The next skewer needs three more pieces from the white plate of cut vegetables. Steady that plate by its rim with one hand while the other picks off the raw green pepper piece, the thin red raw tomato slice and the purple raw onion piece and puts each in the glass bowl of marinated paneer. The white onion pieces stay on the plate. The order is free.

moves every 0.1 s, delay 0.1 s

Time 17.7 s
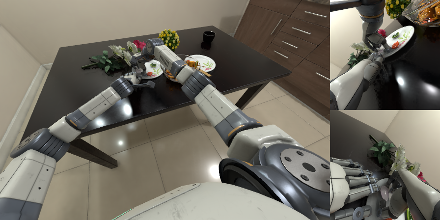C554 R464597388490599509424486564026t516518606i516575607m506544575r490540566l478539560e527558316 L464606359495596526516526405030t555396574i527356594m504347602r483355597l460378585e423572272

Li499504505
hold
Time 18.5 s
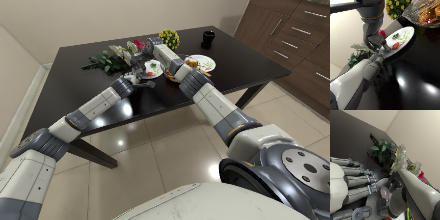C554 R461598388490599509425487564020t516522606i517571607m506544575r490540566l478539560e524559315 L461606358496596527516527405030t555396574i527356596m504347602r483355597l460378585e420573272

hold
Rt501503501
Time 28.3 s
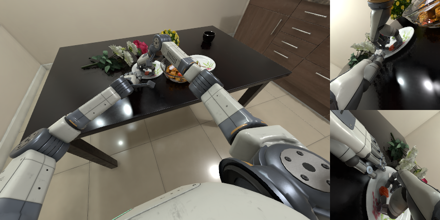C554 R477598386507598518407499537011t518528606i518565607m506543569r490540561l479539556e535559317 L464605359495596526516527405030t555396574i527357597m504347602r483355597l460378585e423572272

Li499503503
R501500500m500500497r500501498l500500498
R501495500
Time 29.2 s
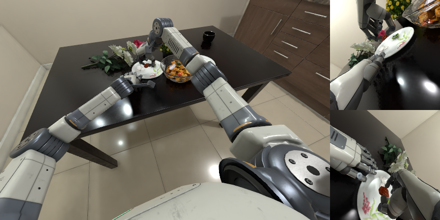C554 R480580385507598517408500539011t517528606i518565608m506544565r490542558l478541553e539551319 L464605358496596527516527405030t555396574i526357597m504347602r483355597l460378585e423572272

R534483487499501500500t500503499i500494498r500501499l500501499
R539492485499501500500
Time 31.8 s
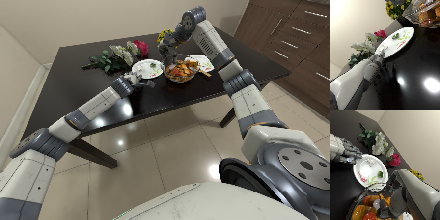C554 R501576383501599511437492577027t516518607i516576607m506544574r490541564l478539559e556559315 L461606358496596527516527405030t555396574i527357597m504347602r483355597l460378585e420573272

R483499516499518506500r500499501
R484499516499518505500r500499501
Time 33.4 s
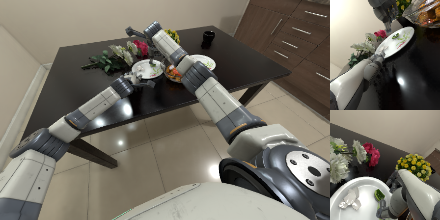C554 R481586401485598512515490598027t516518607i516576607m506544574r490540566l479539560e525553316 L461606358496596526516527405030t555396574i527357597m504347602r483355597l460378585e420573272

R500505501
R500509502 Li499504504
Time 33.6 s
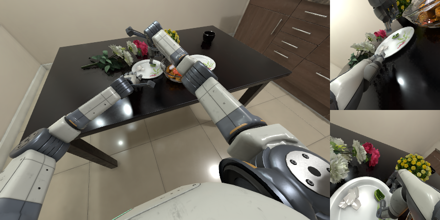C554 R481587401484598512515490598027t516518607i516576607m506544574r490540566l479539560e525554316 L461606358496596526516527405031t555396574i527356597m504346602r483355597l460378585e420573272

R500515503 Li499505505
R500518504 Li500504504m500499499
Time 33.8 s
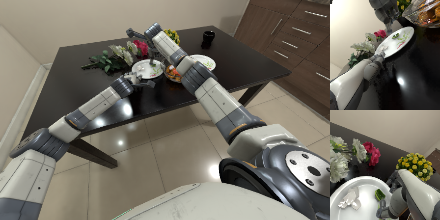C554 R481589402484598512515490598027t516518607i516576607m506544574r490540566l479539560e524554316 L461606358496596526516527405030t555396574i526356597m504346602r483355597l460378585e420573272

R501518503 Li500503503m500500499
R501516502 Lm500501500
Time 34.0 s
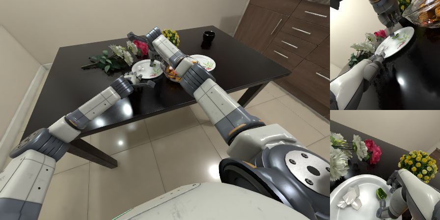C554 R481593403485598512515490598027t516518607i516576607m506544574r490540566l479539560e523555315 L461606358496596526516527405030t555396574i527357597m504345601r483355597l460378585e420573272

R500512501
R499509500
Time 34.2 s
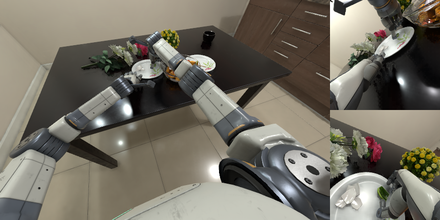C554 R481596403484598512515490598027t516518607i516576607m506544574r490540566l479539560e523556315 L461606358496596526516527405030t555396574i527356597m504347601r483355597l460378585e420573272

R499506498
R500505496499500500500
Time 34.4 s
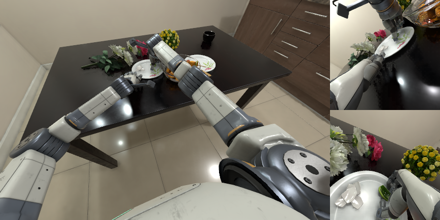C554 R481598403484598512515490598027t516518606i516576607m506544574r490540566l479539560e523557315 L461606358496596526516527405030t555396574i527356596m504347601r483355597l460378585e420573272

hold
hold
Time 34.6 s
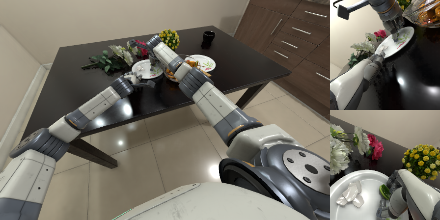C554 R481598402484598512515491598025t517519606i516576607m506544574r490540566l479539560e524558315 L461606358496596526516527405030t555396574i527357597m504347601r483355597l460378585e420573272

hold
hold
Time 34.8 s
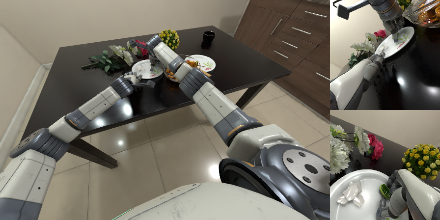C554 R481598402484598511515491599025t517520606i516576607m506544574r490540566l479539560e523558315 L461606358496596526516527405030t555396574i527357597m504347601r483355597l460378585e420573272

Rt500503500i500495500
hold
R500503500t500503500i501495500
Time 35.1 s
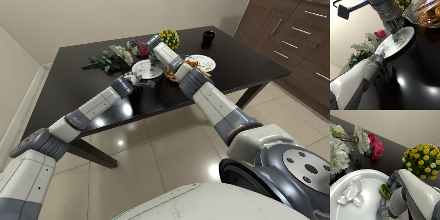C554 R481598402484598511515491599022t517521606i517572607m506544574r490540566l479539560e523558315 L461606358496596526516527405030t555396574i527357597m504347601r483355597l460378585e420573272

Ri500495500
Ri500495500
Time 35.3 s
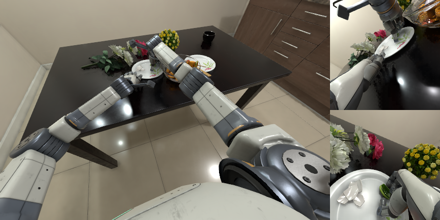C554 R481598402484598511515491599019t517522606i517570607m506544574r490540566l479539560e523558315 L461606358496596526516527405030t555396574i527357597m504347601r483355597l460378585e420573272

Rt500499501i501495500 Li500503504
Rt500497501i501495500
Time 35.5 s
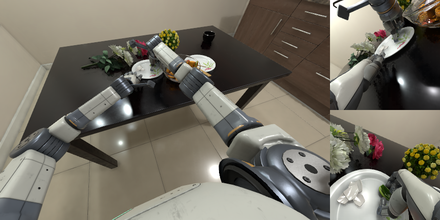C554 R481598402484598511515491599018t517522606i517567608m506544574r490540566l479539560e523558315 L461606358496596526516527405030t555396574i527356597m504347601r483355597l460378585e420573272

Ri501495500
Rt500502500i500499499
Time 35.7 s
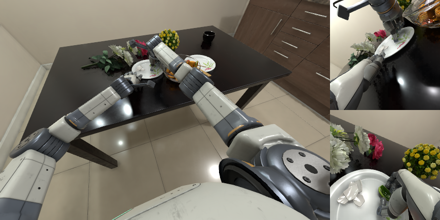C554 R481598402484598511515491599018t517521606i518564608m506544574r490540566l479539560e523558315 L461606358496596526516527405030t555396574i527356597m504347601r483355597l460378585e420573272

Rt500505499i500499498m500500498r500500498l500501498
Ri500499499m500500497r500500497l500500497
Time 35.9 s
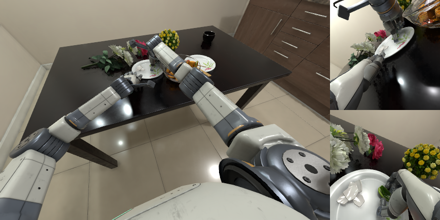C554 R481598402484598511515491599016t517523606i518565607m506544574r490540565l479539559e523558315 L461606358496596527516527405030t555396574i527356597m504347601r483355597l460378585e420573272

Rt500504499i500497499m500500497
Rt500502500m500500497r500500497l500500497
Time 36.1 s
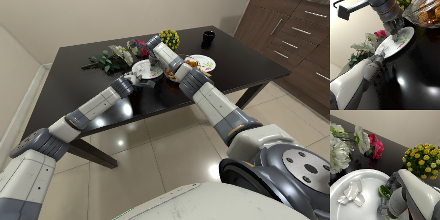C554 R481598402484598511515491599014t517525605i518566607m506544571r490540563l479539557e524558315 L461606358496596527516527405030t555396574i527356597m504347601r483355597l460378585e420573272

Ri501496499m500500497
Rm500500497r500501498
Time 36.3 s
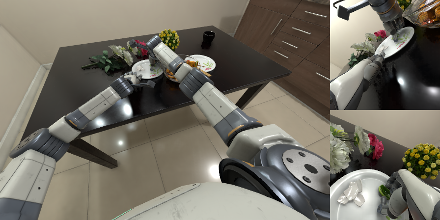C554 R481598402484598512515491598014t517525606i518566607m506544569r490540561l479539556e524558315 L461606358496596527516527405030t555396574i527356597m504347601r483355597l460378585e420573272

Rl500501499
R501501500 Li500503503
R501498500
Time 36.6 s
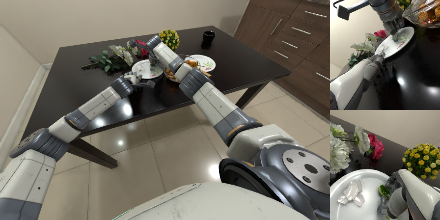C554 R481598402484598512515491598014t517525606i518566607m506544568r490541560l478540555e524558315 L461606358496596527516527405030t555396574i527356597m504347601r483355597l460378585e420573272

R500490501 Li500503502
R500479501i500495498m500500498r500501498l500501499
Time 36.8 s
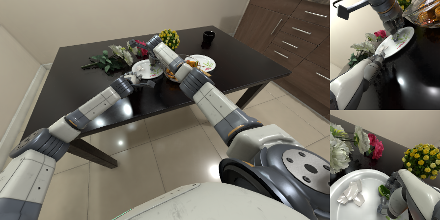C554 R481597402484598511515491599013t517526606i518565607m506544568r490541560l478540555e524557315 L461606358496596526516527405030t555396574i527356597m504347601r483355597l460378585e420573272

R501468500499501501500t500502499i500497499
R503459499497501501500m500500499
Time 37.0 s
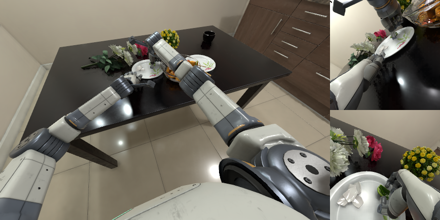C554 R481592402484598511515491598013t517526606i518564607m506544566r490542559l478541554e524554316 L461606358496596526516527405030t555396574i527357596m504347601r483355597l460378585e420573272

R507456496497501500500 Li500502502
R513460492497501500500m500500501r500499501e514483505
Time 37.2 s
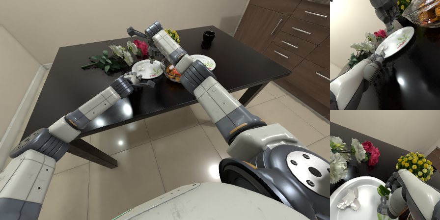C554 R482582401483598509516494599013t517526606i518565608m506544566r490542559l478541554e524548316 L461606358496596526516527405030t555396574i527357596m504347601r483355597l460378585e420573272

R522471489497501500500i501496499
R529482485497501501500t500502499i501495499r499500500 Li499503504
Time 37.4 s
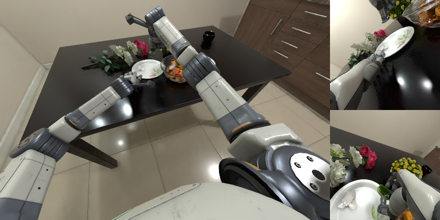C554 R486574399484598508517495598013t517526606i518565608m506544566r490542559l478541554e529547318 L461606358496596526516526405030t555396574i527356595m504347601r483355597l460378585e420573272

R536494481497501501500t500503499i501494498m500500499r499501499l501500499 Li499501502
R541506478497500500500t500504498m500501498r500501498l501500498 Li499502503
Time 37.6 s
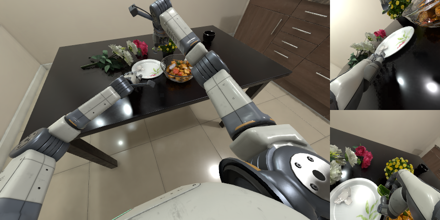C554 R492570396483598506518497598013t517526607i518565608m506544567r490542559l478541554e539551318 L461606358496596526516526405030t555396574i527356596m504347601r483355597l460378585e420573272

R539517479497500500500i501493497m500500497r500501498l500501498 Li499504505
R534527481t500505498m500501498r500501498
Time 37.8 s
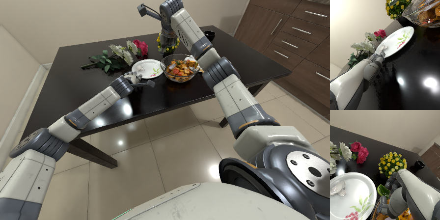C554 R501572391483598505518498598013t517527607i518565608m506545565r490542558l479541552e548556317 L461606358496596526516526405030t555396574i527356596m504347601r483355597l460378585e419573272

R526530486m500501498
R516525491t500505497
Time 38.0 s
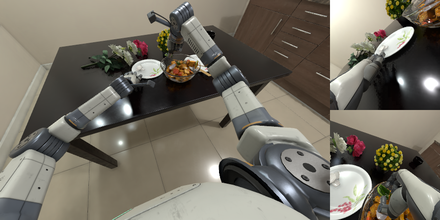C554 R508578387483598504519499598013t517527607i518565608m506545564r490543557l478542552e556562315 L461606358496596526516527405030t555396574i527356597m504347601r483355597l460378585e419573272

R508516495t500504497i501494497r500500499
R503508498t500501498i501495498
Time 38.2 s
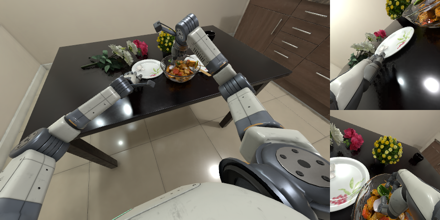C554 R513583383482598504518500598013t517527607i518565608m506545563r490543556l478542551e561564311 L463606354495596526516527405030t555396574i527356597m504347601r483355597l460378585e423573268

Ri501496498m500499502r500499501l501499501 Li500504504
Rm500499503r500499502
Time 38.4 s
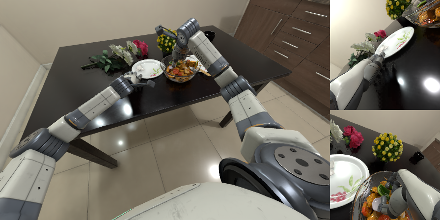C554 R511584385482598504518500598013t517527607i518565608m506545563r490543556l478542551e559564313 L461606358496596526516527405030t555396574i527357597m504347601r483355597l460378585e419573272

Rl501499502
Rr500500502
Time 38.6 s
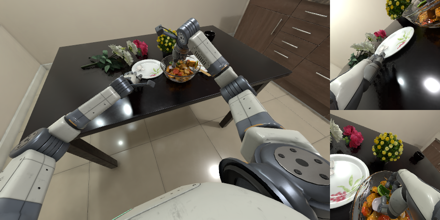C554 R511584385482598503518500598013t517526606i518565608m506544565r490542558l479541552e559564313 L461606358496596526516527405030t555396574i527357597m504347601r483355597l460378585e420573272

Rm500500501
R500500501t500501500i500498499r499500500
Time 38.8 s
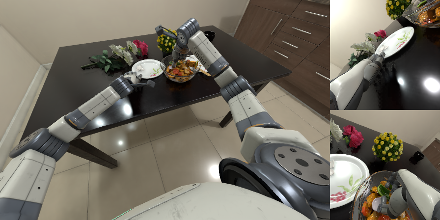C554 R511584385483598503518500598013t517526606i518565608m506544566r490542559l479541553e559564313 L461606358496596526516527405030t555396574i527357597m504347601r483355597l460378585e420573272

Rt500500501i500499500m500500499r500500499l500500499
R500499500t500498500i500502500m500500499
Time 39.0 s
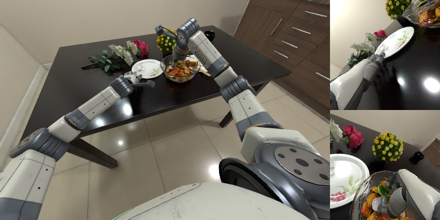C554 R511584385483598503518500598013t517526607i518565608m506544566r490542559l479541553e558564314 L461606358496596526516527405030t555396574i527357597m504347601r483355597l460378585e420573272

R500497500t500495499i500505500
R500491500t499490500i499512499m500500502r500499502l500500502 L500498499
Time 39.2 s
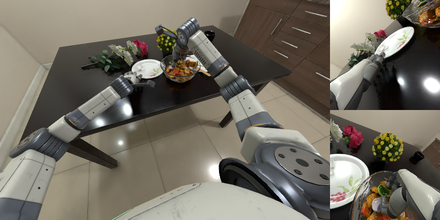C554 R511584385483598503518500598015t517525607i518566608m506544565r490542558l478541553e558564314 L461606358496596526516527405030t555396574i527357597m504347601r483355597l460378585e420573272

R500482500t498487510i498520512m500499505r500500503l500499504 L500490499i499503505
R502471500t498484516i498518517m500500506r500500504 L500480496
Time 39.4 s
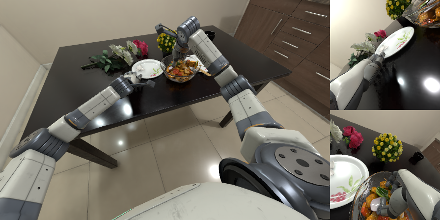C554 R511581385483598503518500598025t517519607i517574609m506544567r490541559l478540554e558562314 L461605357496596526516526405029t555396574i527358598m504347601r483355597l460378585e419572272

R506458500t499487515m500500505r500500503l500500503 L502471491i500500501
R512451499t501492508i500503505m500500504l500500502 L504469482i500498497
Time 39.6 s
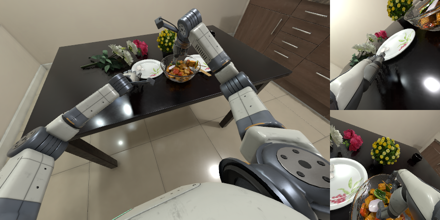C554 R512574385483598503519500598043t516508620i515589623m506544571r490541562l478540556e557558315 L461600356496597526516526405028t555396574i526360601m504347601r483355597l460378585e418570272

R518451498t501496502i500502501r500500502 L505469475e490487498
R524453497t501498501r500500502l501500501 L505471471i500500499
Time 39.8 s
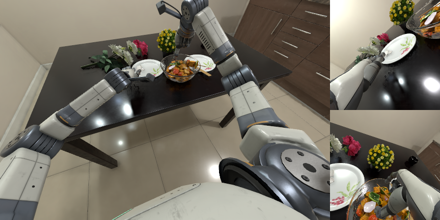C554 R515563385483598503518500598048t516503624i515590625m506544573r490541563l478540558e557552316 L462593352496597526516526405029t555396574i526359600m504347601r483355597l460378585e416567272

R527457496l501500501 L505474471i501497496
R526464497t498499500r500499501 L505479475
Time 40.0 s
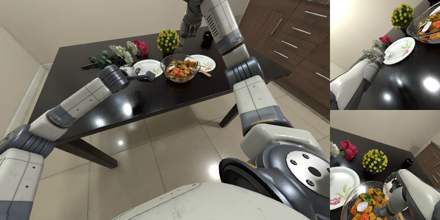C554 R520553384482598503518500598050t517502625i515591625m506544574r490541564l479540558e558547316 L463587345496596526516526405028t555396574i526361602m504347601r483355597l460378585e414566271

R520473498r500499501l500499501 L504484481
R511485499r500499501 L502491489
